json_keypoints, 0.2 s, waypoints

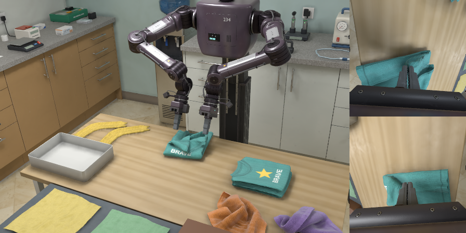R 498 -90 75, 49 -1 -87, -87 1 -49, 0. L 490 60 77, 50 -1 -87, 87 -1 50, 3. Base. Camera 1890 658 985, -77 -42 -47, -45 89 -5
{"right": {"points": [438.4, -89.3, 179.7, 506.3, -90.0, 80.3, 488.7, -89.9, 70.3]}, "left": {"points": [429.7, 61.0, 181.3, 499.6, 60.2, 83.1, 479.7, 60.5, 71.6]}, "base": [0.0, 0.0, 0.000]}

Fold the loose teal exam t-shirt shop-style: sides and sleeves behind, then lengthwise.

{"right": {"points": [439.0, -89.8, 180.8, 507.8, -90.1, 81.7, 485.8, -89.8, 69.6]}, "left": {"points": [430.6, 61.0, 182.6, 499.2, 60.2, 83.5, 478.8, 60.5, 72.1]}, "base": [26.9, 0.0, 0.000]}
